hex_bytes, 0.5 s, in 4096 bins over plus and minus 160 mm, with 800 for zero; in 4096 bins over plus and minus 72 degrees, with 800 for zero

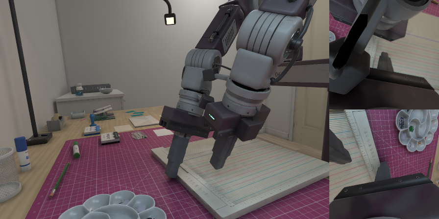R 4 222 411, -33 93 -15, -85 -36 -38, 0. L 105 192 387, -17 91 38, 91 0 41, 0. Camera 245, -1 18 98, 100 5 0

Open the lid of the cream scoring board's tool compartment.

7EB6F96898718007FEC82800800800800800800FFF
